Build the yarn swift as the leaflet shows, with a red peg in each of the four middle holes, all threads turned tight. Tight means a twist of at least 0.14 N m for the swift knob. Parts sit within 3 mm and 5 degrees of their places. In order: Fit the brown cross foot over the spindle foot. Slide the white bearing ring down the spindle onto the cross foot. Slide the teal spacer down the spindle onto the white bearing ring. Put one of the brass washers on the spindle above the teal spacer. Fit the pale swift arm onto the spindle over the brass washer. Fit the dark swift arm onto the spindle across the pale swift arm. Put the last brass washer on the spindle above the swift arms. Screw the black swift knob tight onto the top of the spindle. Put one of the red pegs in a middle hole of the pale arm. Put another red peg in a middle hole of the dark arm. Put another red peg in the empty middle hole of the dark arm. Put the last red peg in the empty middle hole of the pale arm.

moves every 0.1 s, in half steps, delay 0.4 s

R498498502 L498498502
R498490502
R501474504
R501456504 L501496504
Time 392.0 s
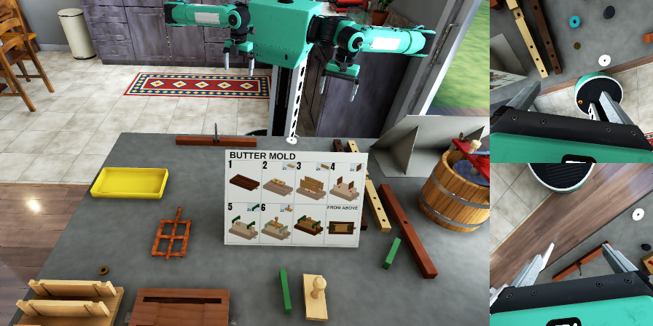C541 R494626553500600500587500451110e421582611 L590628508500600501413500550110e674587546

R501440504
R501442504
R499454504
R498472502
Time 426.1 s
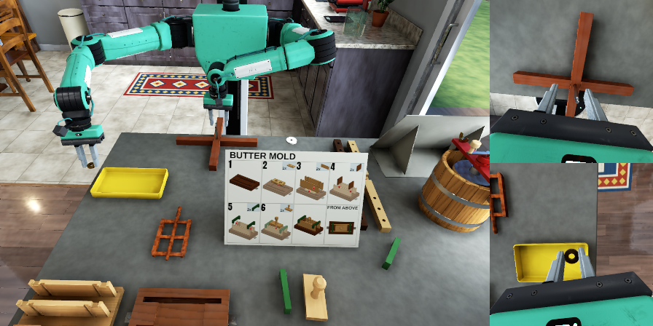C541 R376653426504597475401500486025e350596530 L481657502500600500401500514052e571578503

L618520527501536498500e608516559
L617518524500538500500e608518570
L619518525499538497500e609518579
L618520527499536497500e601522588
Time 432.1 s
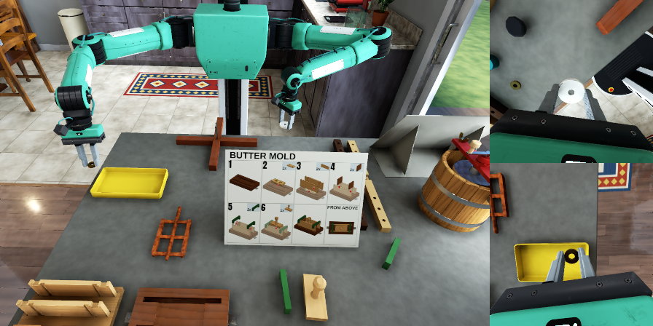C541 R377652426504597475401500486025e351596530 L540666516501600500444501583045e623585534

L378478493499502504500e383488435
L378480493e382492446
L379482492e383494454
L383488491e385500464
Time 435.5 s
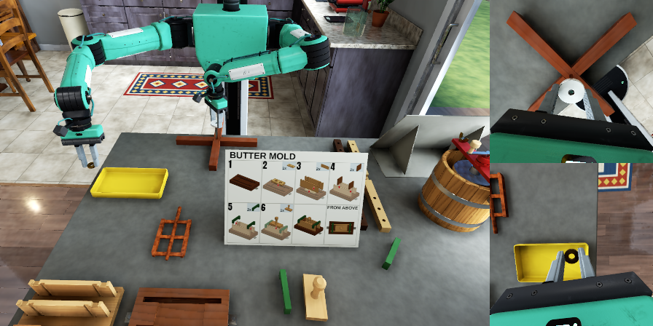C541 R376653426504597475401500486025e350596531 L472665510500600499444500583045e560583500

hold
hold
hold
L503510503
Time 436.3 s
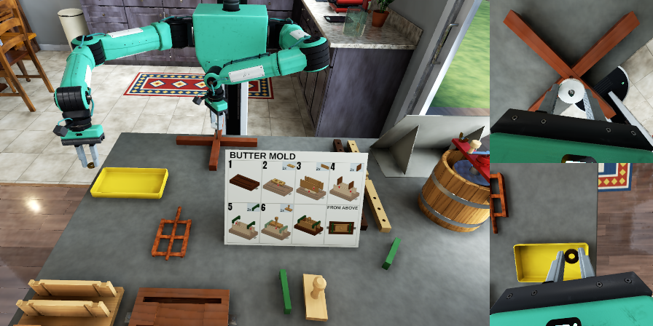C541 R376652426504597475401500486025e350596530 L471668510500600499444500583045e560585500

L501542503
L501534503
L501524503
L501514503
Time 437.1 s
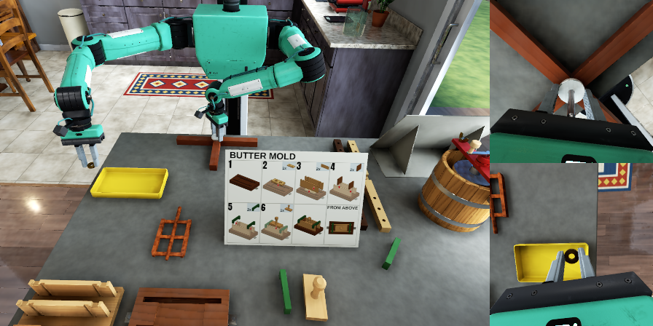C541 R376652426504597475401500486025e350597531 L472683510500600499444501583045e557593499

L503498503502500501521
hold
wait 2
L502488501
L502470501
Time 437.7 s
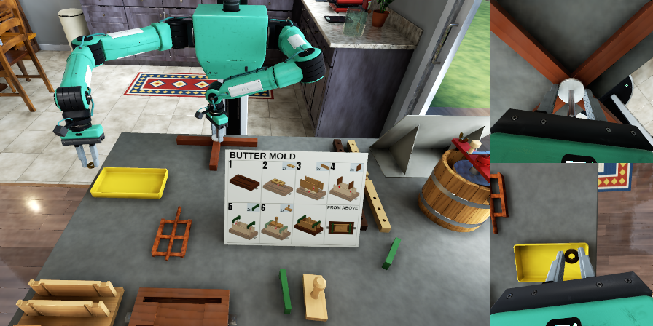C541 R376653426504597475401500486025e350597531 L472683510500600500444500583066e557594499

L502442501
L502412501e510450506
L517406494e528442511
L544416485
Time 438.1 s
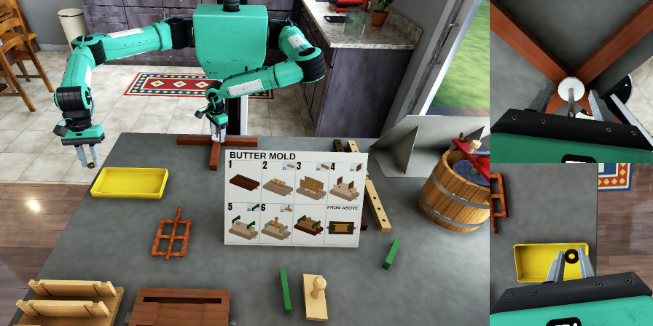C541 R376653426504597475401500486025e350597531 L472680510500600500444500583066e558592499

L576444476500500500500
L601476466
L613500462e607502533
L613510462e603508538
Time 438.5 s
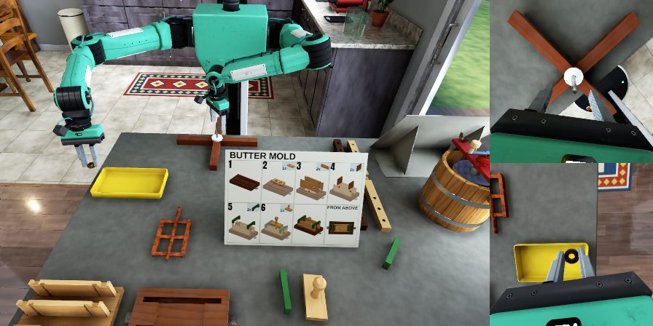C541 R376653426504597475401500486025e350597530 L476661508500600500444500583066e565580502

L611512464499500497494e596510541
L613514464e591514546
L615512463e589518552
L613512462e582514555
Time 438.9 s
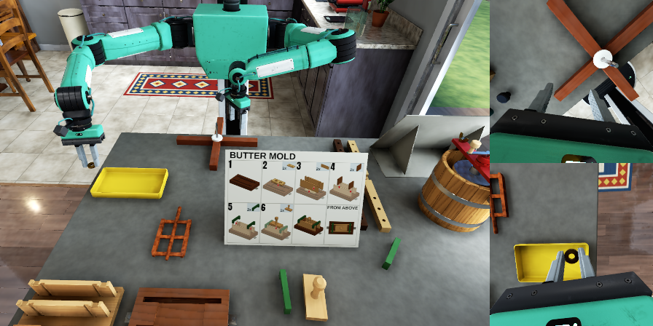C541 R377652426504597475401500486025e351596530 L499659500499600500444499583066e589580509

L614514460e576512557
L613512462
L613512462
L613512462
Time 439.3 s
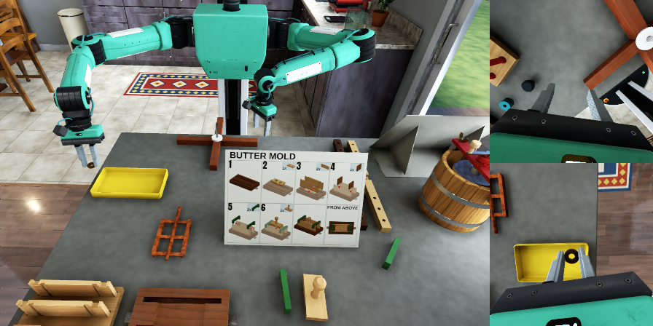C541 R376653426504597475401500486025e350597531 L524662492500600500444500583060e609583521

L611516464e542514546
L608522465501498498500e532512538
L600534468e523518528
L584554472e515526517
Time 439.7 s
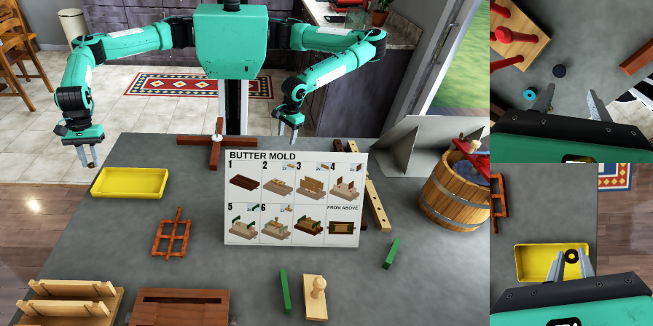C541 R376652426504597475401500486025e350597531 L549665483499600500445499583060e624587535

L558560482e505524504
L531554493
L509532499
L502512501
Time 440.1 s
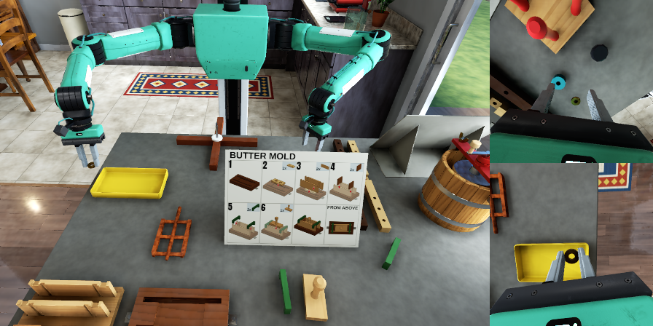C541 R377652426504597475401500486025e350596530 L571673475499600501444499583060e630591542

L499500502
hold
hold
hold
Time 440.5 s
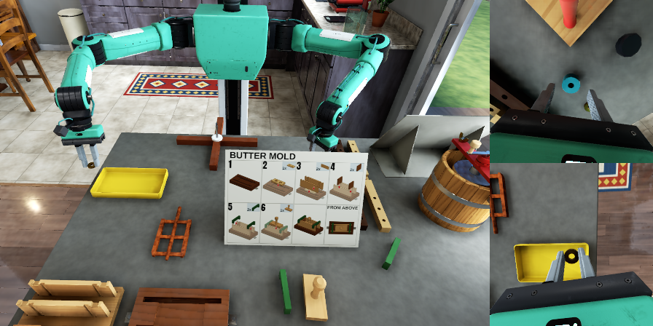C541 R377652426504597475401500486025e350597530 L575682474500600501444499583060e630594542

hold
L497498503
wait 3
L499512497498500499500
L498526495
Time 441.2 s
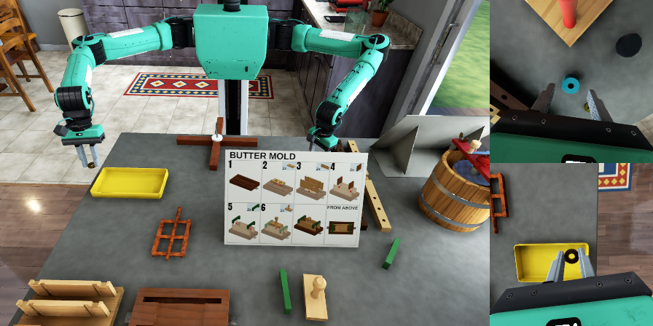C541 R377652426504597475401500486025e350597530 L575682474500600501444499583060e630594542

L499532497
L499530502500500500460
L499518502500500500460
L499504502498500499460
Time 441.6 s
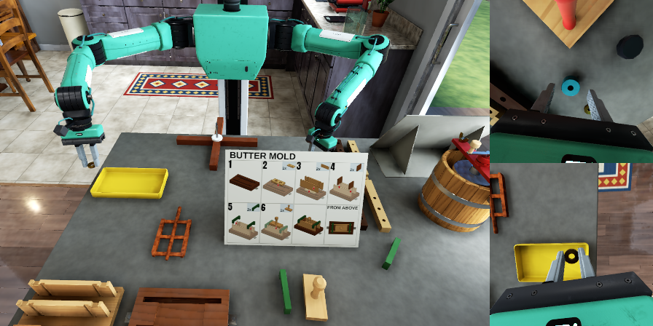C541 R377652426504597475401500486025e350597531 L575685474500600500444500583060e629595541

L499498502498500499490
L501498503500500500490
L502498501500500500490
hold
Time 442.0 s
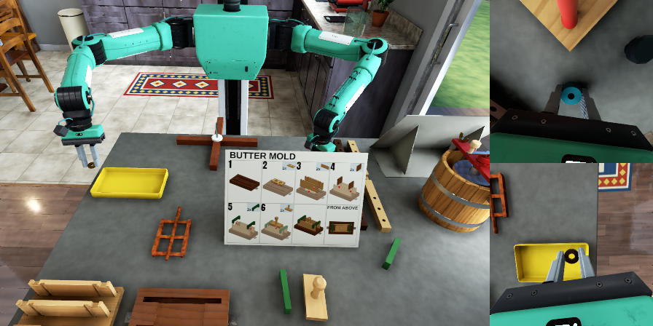C541 R377652426504597475401500486025e350597530 L574689473500600500444500583032e629597540

L499498502
hold
hold
hold
L499476502
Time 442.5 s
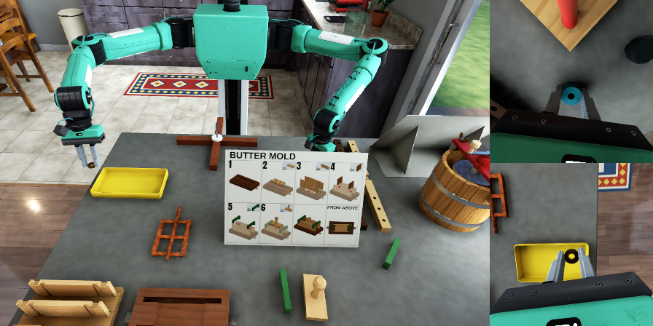C541 R377652426504597475401500486025e350597531 L575689473500600500444500583032e629597540

L499452502
L490426505e502470505
L474408511e497460501
L445414520
L417432532
L398452538
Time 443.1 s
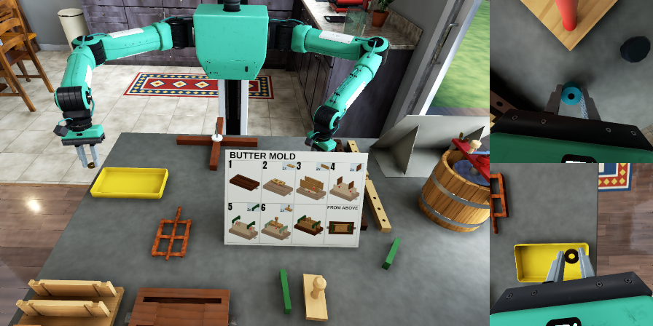C541 R377652426504597475401500486025e350596531 L574682474500600500444501583032e630593542

L390470541e460478453
L387478542501500503500e452478447
L386482544e446482445
L386484544e437484441
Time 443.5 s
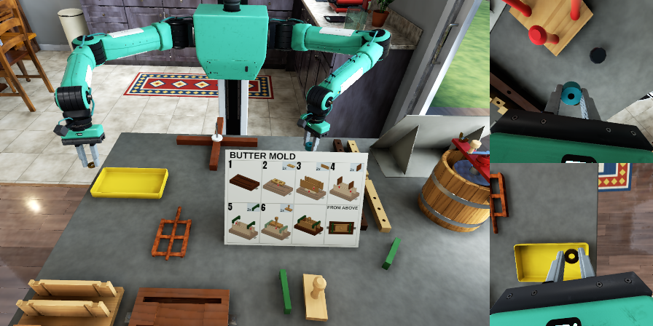C541 R377652426504597475401500486025e351597530 L560665478501600499444501583032e626587538

L387482542e429484440
L387482542501502503500e424490441
L387482542e415486443
L389484543
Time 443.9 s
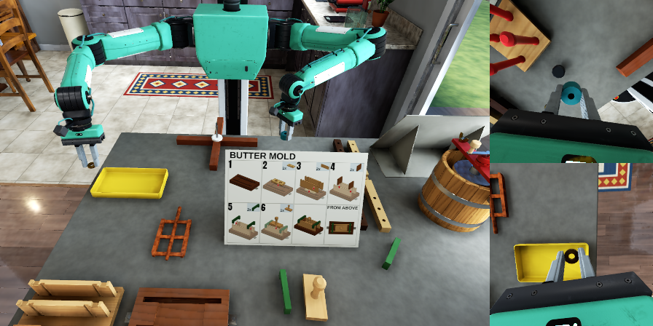C541 R377653426504597475401500486025e350597530 L535661488501600500444501583032e614582526

L388482545
L389482543
L390486541e395490461
L393492542e395492468
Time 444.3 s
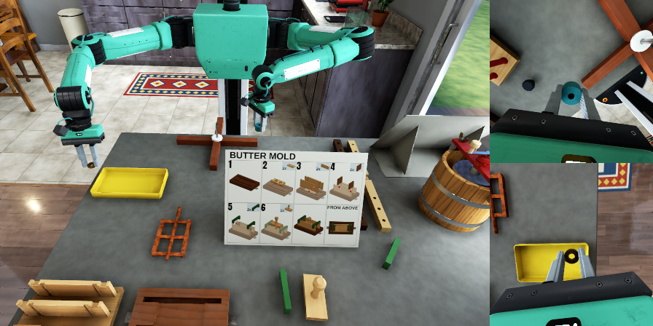C541 R376653426504597475401500486025e350597531 L510657496500600500444500583032e595579513

L403500540e401502474
L433514528e429512483
L464522516e457518490
L487516506e481514495
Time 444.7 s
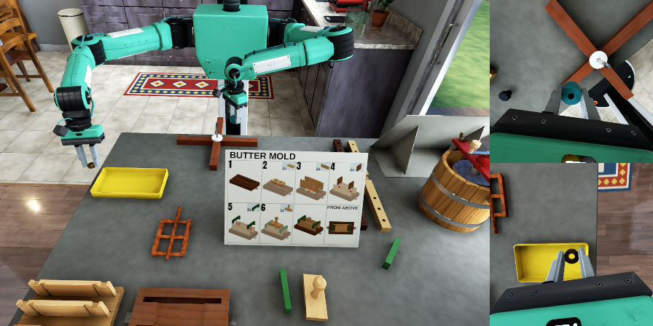C541 R376652426504597475401500486025e350596531 L485654505501600500444500583032e571576504

Le494508498
hold
hold
L501498503
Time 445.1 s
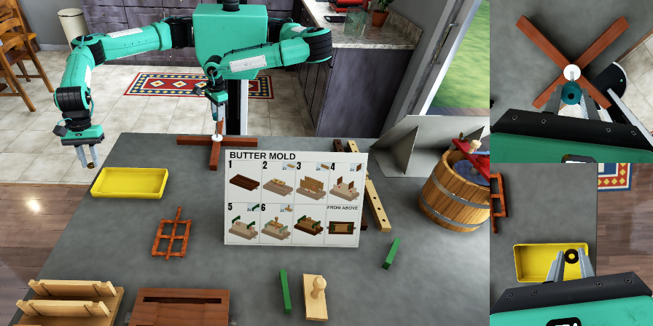C541 R376653426504597475401500486025e351596530 L471658510501600500444500583032e560578501

hold
L504500501
hold
hold
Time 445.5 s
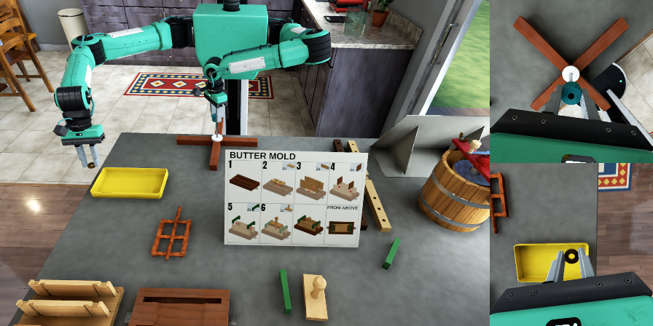C541 R376652426504597475401500486025e350596531 L471658510500600500444500583032e560578501

L503498503
hold
hold
L502500501
L504504501
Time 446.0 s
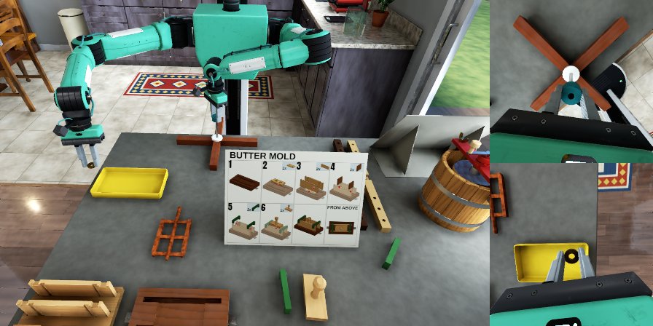C541 R376653426504597475401500486025e350596531 L472658510500600500444500583032e560579501

L504506501
L502508501
L501508503
L501508503
L501506503
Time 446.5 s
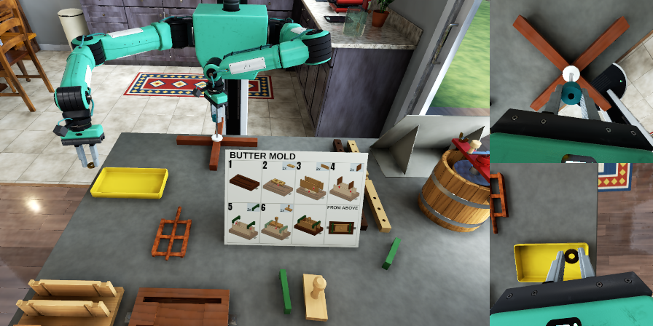C541 R376653426504597475401500486025e350596530 L472659510500600500444500583032e561579501

L501506503
L503508503
L504508501
L504508501
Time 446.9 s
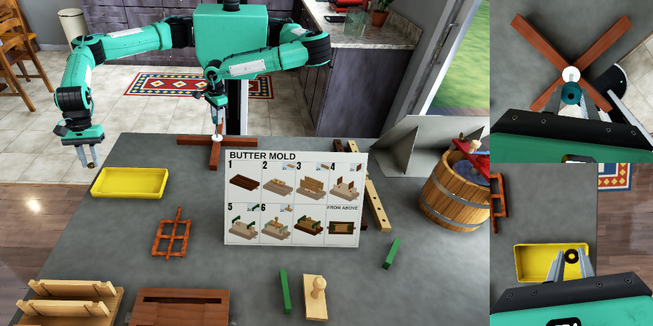C541 R376653426504597475401500486025e350596530 L472661510500600500444500583032e560580501

L501508503
L501508503
L501508503
L504506501
